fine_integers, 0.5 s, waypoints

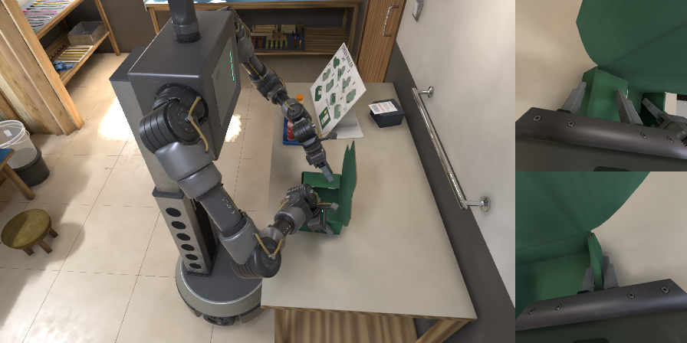R 479 -112 805, 54 -1 -84, 0 -100 1, 9. L 471 101 860, 55 -31 -78, 0 -93 37, 54. Base. Camera 368 -776 1821, -14 66 -74, 99 15 -5
47945,-11250,80480,30053,87,8908,921,47110,10053,86034,26586,1593,7935,5409,0,0,0

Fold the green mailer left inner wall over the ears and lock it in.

47997,-11248,80176,30052,84,8924,28,47101,9700,80896,30095,159,8892,3929,-6,0,0
